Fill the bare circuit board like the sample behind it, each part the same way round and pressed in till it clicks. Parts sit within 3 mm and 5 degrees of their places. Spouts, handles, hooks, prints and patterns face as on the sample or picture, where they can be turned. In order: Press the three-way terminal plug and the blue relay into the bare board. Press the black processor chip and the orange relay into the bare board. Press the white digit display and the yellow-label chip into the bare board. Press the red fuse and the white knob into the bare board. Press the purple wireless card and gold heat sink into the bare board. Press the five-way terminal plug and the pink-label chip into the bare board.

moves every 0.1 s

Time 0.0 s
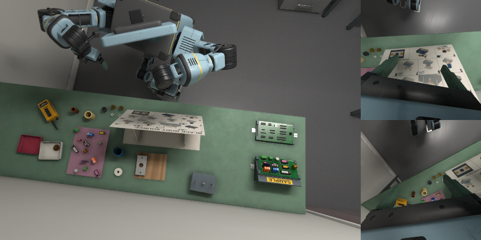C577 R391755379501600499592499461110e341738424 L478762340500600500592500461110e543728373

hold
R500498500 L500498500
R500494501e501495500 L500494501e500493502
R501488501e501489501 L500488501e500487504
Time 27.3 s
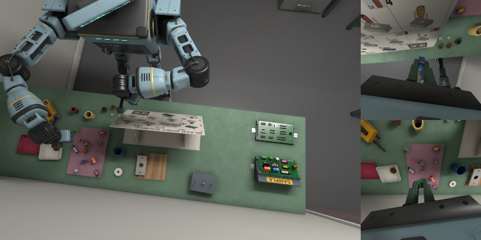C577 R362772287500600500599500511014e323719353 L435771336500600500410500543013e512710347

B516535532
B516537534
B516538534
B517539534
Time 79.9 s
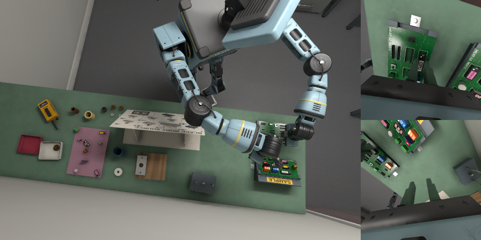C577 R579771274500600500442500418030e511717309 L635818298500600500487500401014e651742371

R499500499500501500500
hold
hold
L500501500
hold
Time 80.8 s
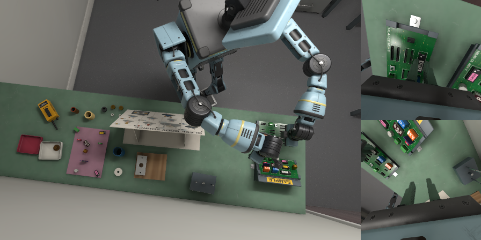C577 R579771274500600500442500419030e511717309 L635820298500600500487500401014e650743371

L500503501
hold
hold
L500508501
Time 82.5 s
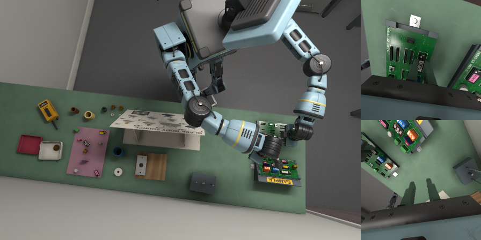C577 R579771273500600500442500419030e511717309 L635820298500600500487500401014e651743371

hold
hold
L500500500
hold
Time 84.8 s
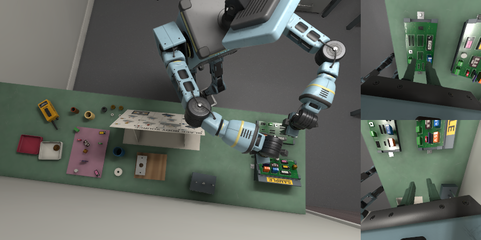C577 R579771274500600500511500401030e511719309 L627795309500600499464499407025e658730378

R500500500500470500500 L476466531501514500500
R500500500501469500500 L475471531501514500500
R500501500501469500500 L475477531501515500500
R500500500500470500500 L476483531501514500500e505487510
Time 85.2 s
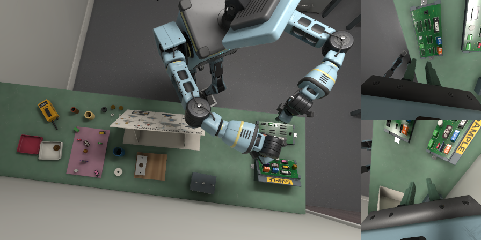C577 R579771274500600500555500416030e511720308 L616783322500600500445500417025e662722384

R500500500500470500500 L477489530500514501500e504488509
R500500500500470500500 L479495527500514501500e503494506
R500501500501473500500 L482499523501514500500
R500500499501477500500 L485500518501513500500
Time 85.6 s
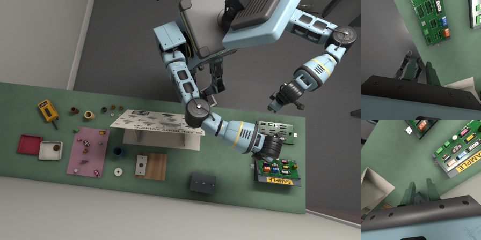C577 R579771274500600500584500446030e511721308 L608781334500600500429500430025e664719387

R500500499500483500500 L489500512500510500500
R500500500500489500500 L493501508500507500500
R500500500500495500500 L497500504
L499500502
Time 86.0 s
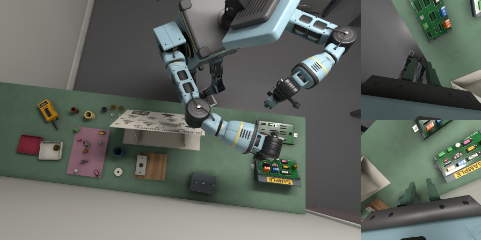C577 R579771273500600500591500458030e511721308 L605781337500600500423500436025e664719387

hold
R500500500500500500500
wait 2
B499498500
B498495500
L499500500500501500500 B497493499
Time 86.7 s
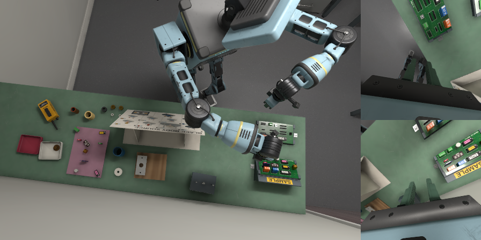C577 R579771273500600500591500459030e510721308 L605781337500600500423500436025e663719387

B496491499
B494489499
B493487499
R499500501 B493485498
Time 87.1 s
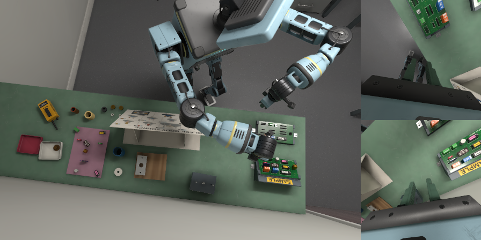C577 R574771273500600500591500458030e505721308 L600781337500600500422500437025e658719387

B492483498
L500500499 B491481498
B490479498
B489477498
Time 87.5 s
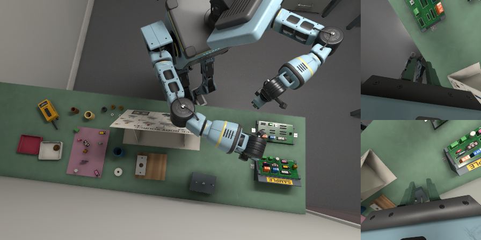C577 R563771274500600500591500458030e495721309 L590781337500600500422500438025e649719387

B489476498
B488474497
B487472497
B486470497
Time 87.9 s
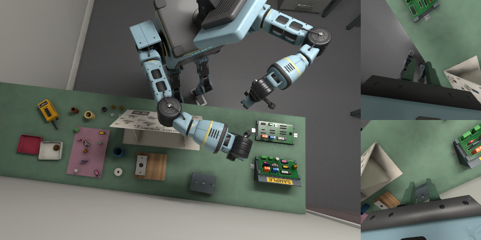C577 R549771274500600500590500457030e481721309 L577781336500600500421500438025e636719386

B485469497
B485468497
B484467497
B483465497
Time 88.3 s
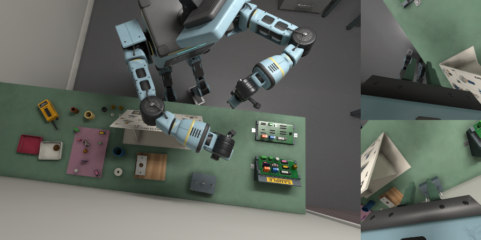C577 R532771274500600500590500456030e465721310 L560781336500600500421500439025e620719386

B483464496
B483463496
B482463496
B482462497
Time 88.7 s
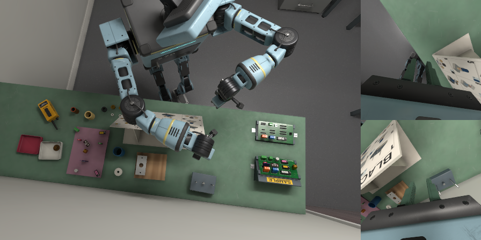C577 R513771274500600500589500455030e446721311 L541781337500600500420500440025e602719385

B481461496
B481460496
B481460496
B481460496
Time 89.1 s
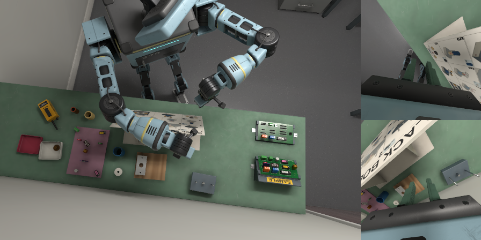C577 R492771275500600500589500454030e426721313 L521781337500600500419500441025e582719385

B481459496
B481459496
B481460496
B481460496
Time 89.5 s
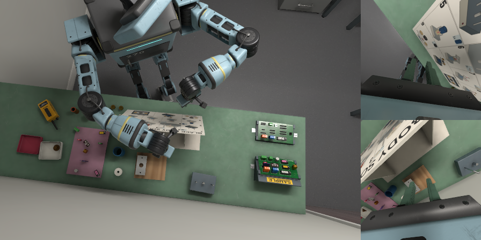C577 R470771276500600500588500453030e405721315 L501781338500600500419500442025e562719385

B481460496
B481460496
B482461496
B482462497
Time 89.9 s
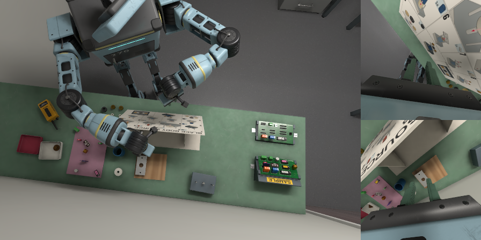C577 R449771278500600500588500452030e384721317 L480781339500600500418500443025e543719385

B482463497
B482464496
B483464496
B484465497
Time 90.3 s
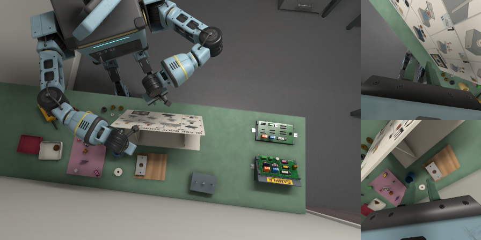C577 R433771279500600500587500451030e365721319 L464781340500600500417500443025e525719385

B485467497
B485468497
B485470497
B486471497
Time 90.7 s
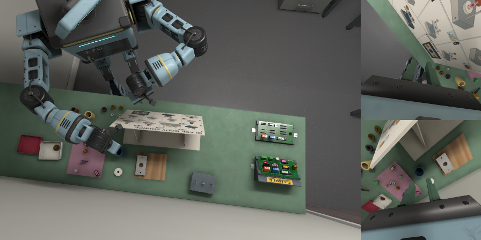C577 R413771280500600500587500450030e349721321 L446781341500600500417500444025e509719386

B487472497
B488474497
B489476498
B490478498
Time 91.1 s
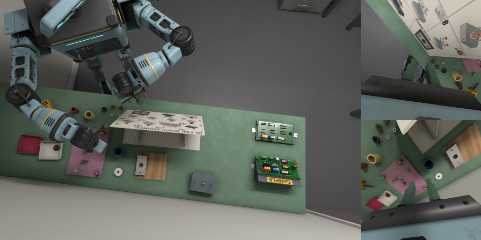C577 R399771282500600500586500449030e336721323 L432781342500600500416500445025e496719386

B490479498
B491482498
B492484498
B493486499
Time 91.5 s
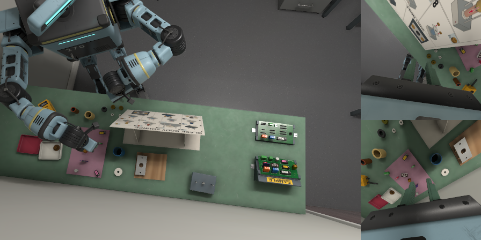C577 R390771283500600500586500449030e326721324 L423781343500600500416500446025e487719387

B494487499
B495489499
B496492499
B497494499
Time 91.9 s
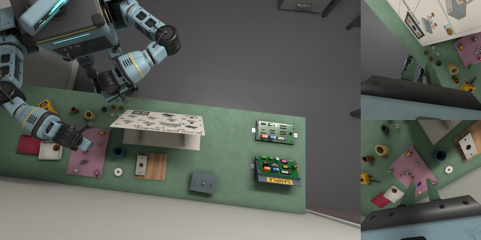C577 R384771283500600500586500449030e320721325 L417781343500600500416500446025e481719387

hold
B500499500
hold
hold
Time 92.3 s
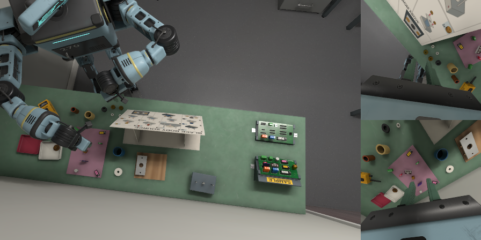C577 R383771283500600500586500449030e319721325 L417781343500600500416500446025e480719387

hold
hold
R499500500500497500500 L495500500500503500500
R498500501500493500500 L488500500500507500500
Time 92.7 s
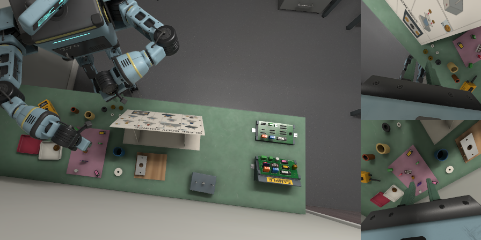C577 R383771283500600500587500451030e319721325 L415781343500600500414500449025e480719387

R495500501500488500500 L478502500500512500500
R492500502500483500500 L469505500500517500500
R489500503500481500500 L464513500500519500500
R488500503500481500500 L465519500500519500500
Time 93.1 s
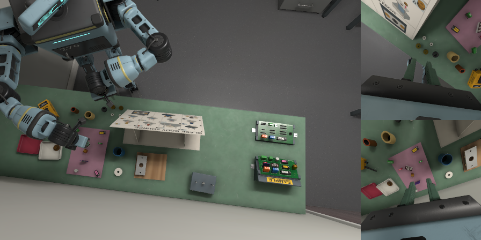C577 R379771285500600500597500475030e315721324 L402785343500600500404500472025e472720379

R488500504501481500500 L474519500500519499500
R488500504501481500500 L485514500500519500500
R488503504500480500500 L493508500500520500500
R488508504500481500500 L498502500500519500500
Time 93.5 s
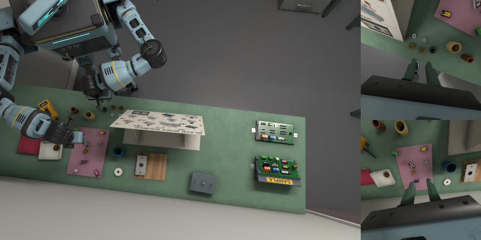C577 R374772286500600500600500504030e308722323 L396790343501600500400501500025e466724374

R487518504500481500500 L500500500500519500500e499497500
R487529504500481500500 L500500500500519500500
R488539503501481500500 L500500500500519500500
R488547504501481500500 L500500500500519500500
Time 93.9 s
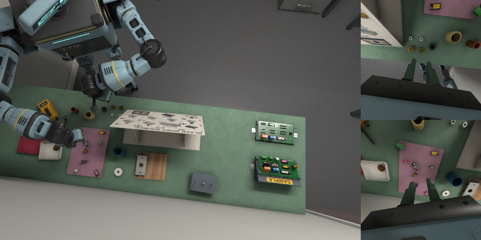C577 R369783288500600500596500529030e301728322 L396790343500600500403500526025e466724374

R488551504500481500500 L501500500500519500500
R488552504500481499500 L500500500500519500500
R490546503500481499500e491519500 L500500500500519500500
R492537502500483500500 L500500500500518500500
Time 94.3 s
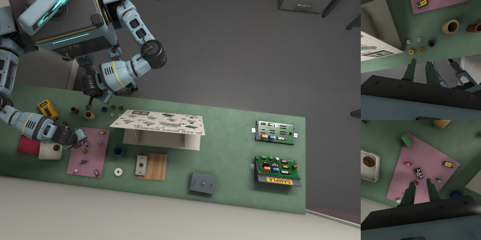C577 R364807289500600500582499558030e296738322 L396790343500600500416500555025e466725374

R495525502500487500500 L500499500500514500500
R497516502500492500500 L500500500500509500500
L500500500500505500500
R500502500
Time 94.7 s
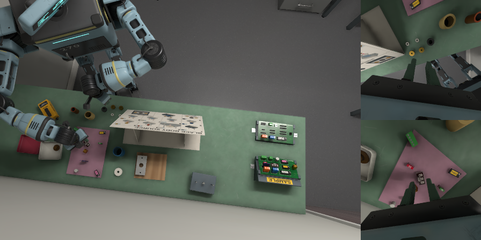C577 R363813290500600500575500566030e295742322 L396790343500600500424500565025e466726374

hold
hold
R500502499
R500505499
R500510500
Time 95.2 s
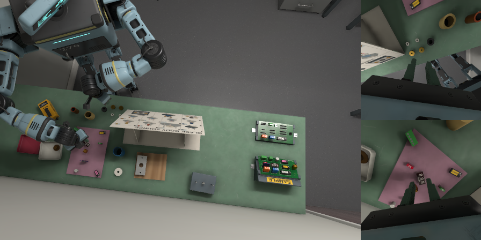C577 R363814290500600500576500565030e295742322 L396790343500600500424500565025e466726374

R501514500
R500516500
R500515500
R500512500
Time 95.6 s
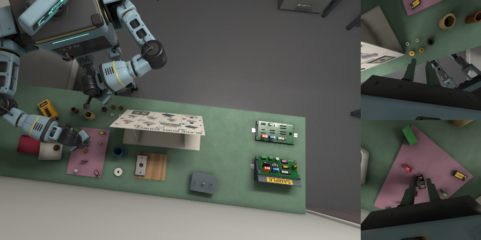C577 R363820290500600500576500565030e296746322 L396790343500600500424500565025e466726374

R500508500
hold
hold
R500500500500499500471
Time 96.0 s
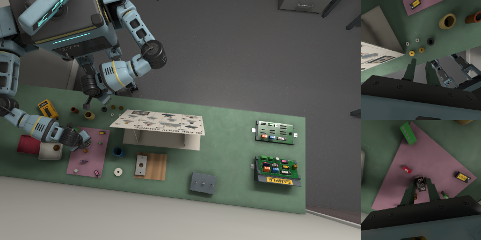C577 R363822290500600500576500565030e297747322 L396790343500600500424500565025e466726374

hold
hold
hold
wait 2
R500497500 L500500499500502500500
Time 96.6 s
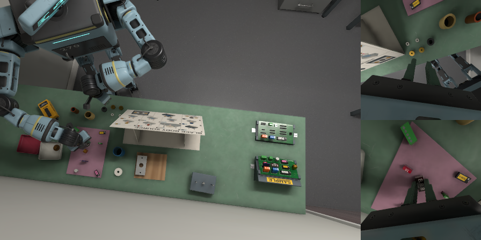C577 R363822290500600500575500566019e297747322 L396790343500600500424500565025e466726374

R500494500 L499500496500504500500
R500489500 L497500492500507500500
R499484499500501500500 L496500489500510500500
R496477498500503500500 L494500485500512500500
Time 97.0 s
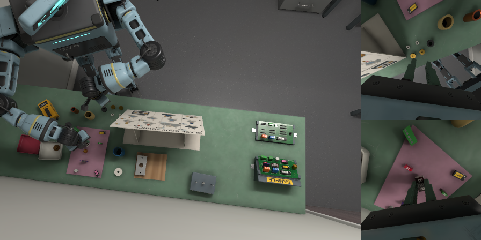C577 R363818290500600500576500566019e296745322 L395790340500600500431500572025e465726373

R493471496500505500500 L493500481500513500500
R489466493500508500500 L492500478500514500500
R484464490500511500500 L491501476500513500500
R478463487500513500500 L491503475500513500500
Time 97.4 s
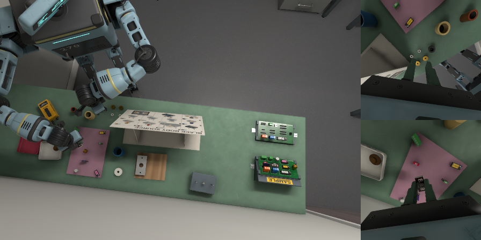C577 R358803287501600500583500556019e291738322 L391790331500600500447500585025e458728369

R473462485500514500500 L491506474500514500500
R470462484500514501500 L491511474500514500500
R470462483500514501500e486480504 L491517474500514500500
R473465485500514500500e488481504 L492524475499514500500
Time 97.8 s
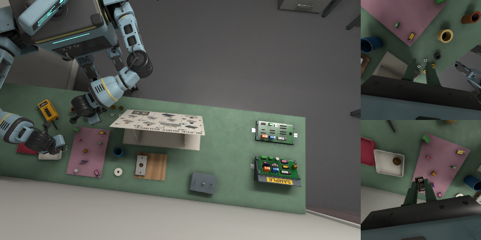C577 R347789281500600500592500540019e283730324 L388794321500600501463500593025e450732365

R478466487500514500500 L492529475499513500500
R484472491500513500500 L492530477500513500500
R488477493500513500500 L493529481500514500500
R493483496500513501500 L495525485499513500500
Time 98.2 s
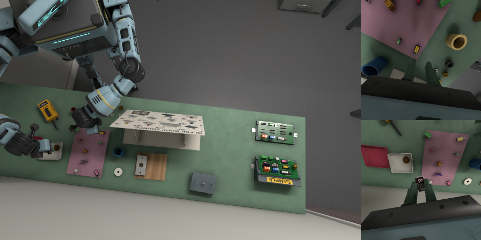C577 R338774276501600500598499518019e280724325 L384807310500600501485499599025e440740362

R498489498500511501500 L496519488499510501500
R500495500500508500500 L498513493500506501500
R500498500500505500500 L499508496500504500500
L499503498
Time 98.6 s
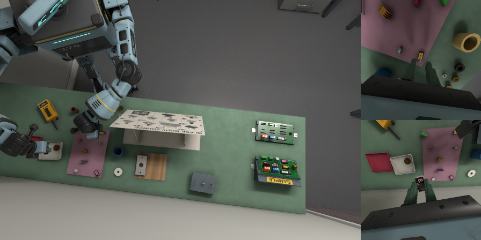C577 R337771275500600500600500505019e280723326 L383814306500600501497499600025e435744361

R500500500500501500500
hold
hold
L501502500
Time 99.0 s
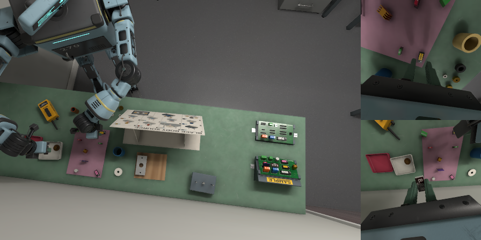C577 R337771275500600500600500504019e280723325 L382814306500600500497500600025e435745361

L500505500
L500510500
L500514500
L500516500
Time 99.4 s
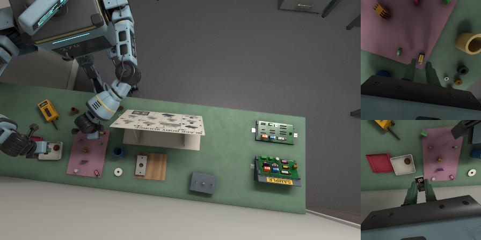C577 R337771275500600500600500505019e280723325 L382818306500600500497500600025e435747361

L500515500
L500512500
L500507500
L500503500
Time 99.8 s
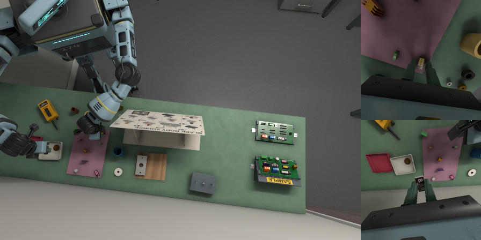C577 R337771275500600500600500505019e280723325 L382823306500600500497500600025e434750361

hold
L500500500500500500475
hold
hold
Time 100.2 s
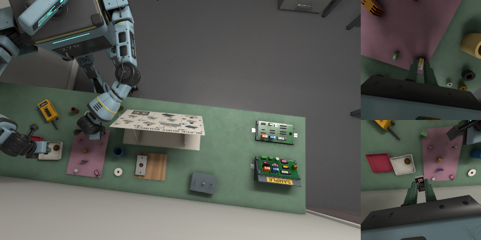C577 R337771275500600500600500505019e280723325 L382823306500600500497500600015e434750361

hold
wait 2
L500496500
L500491500
L500483500
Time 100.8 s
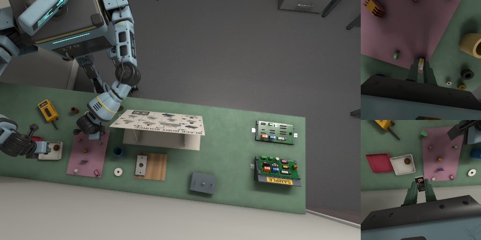C577 R337771275500600500600500505019e280723325 L382821306500600500497500600014e434749361

L501476502500501500500
L503467508500504500500
L505460515500506500500
L508458523500508500500
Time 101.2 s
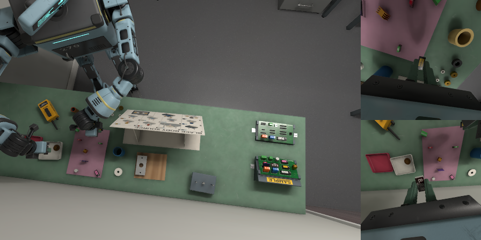C577 R337771275500600500600500505019e280723325 L384808310500600500502500600014e440741362

L512460530501510500500e531472509
L514465536501510500500
L516473541501510500500
L517482543501511500500
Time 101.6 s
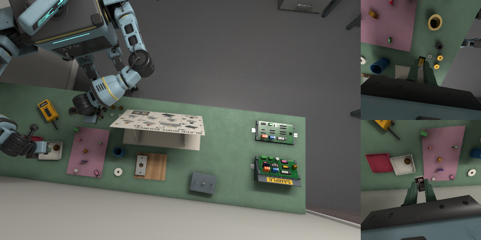C577 R337771275500600500600500505019e280723325 L389793325500600499517501599014e454730367

L517490544501511500500
L516496543501511500500
L515500540501510500500
L513501534501510500500
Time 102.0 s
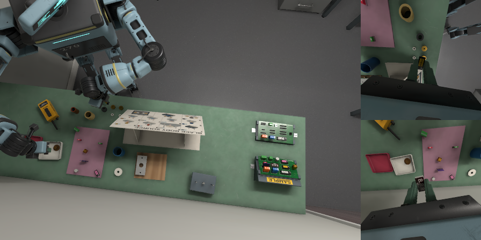C577 R337771275500600500600500505019e280723325 L397790343500600500532501595014e467728374

L511501528500510500500
L507500518500507499500
L504501510501504499500
L501501505501502500500
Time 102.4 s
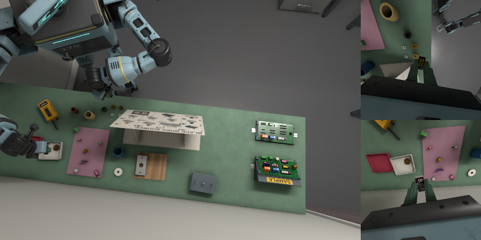C577 R337771275500600500600500505019e280723325 L400790351500600499542500591014e473728378

hold
L500500500
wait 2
B501501500
B502503501
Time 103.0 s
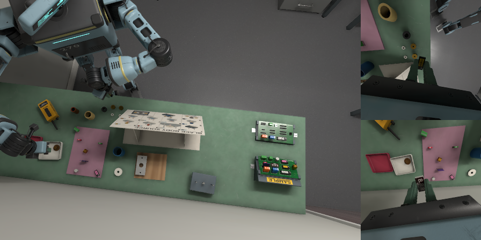C577 R337771275500600500600500505019e280723325 L400790352500600500543500590014e473728378

B503506502
B505508502
B507510503
B508512504
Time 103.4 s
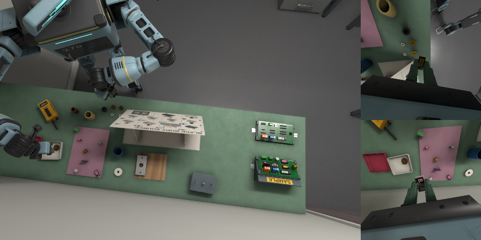C577 R342771274500600500600500505019e285723324 L405790351500600500542500591014e477728378

B509514504
B510517504
B512519505
B513521506
